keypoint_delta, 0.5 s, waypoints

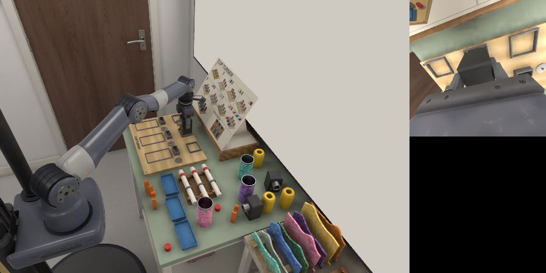R -56 893 1157, 0 100 0, 37 0 -93, 56. Base. Camera 977, 3 65 76, 100 -5 0

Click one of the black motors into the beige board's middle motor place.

R499522499503500491496500509 B500500500
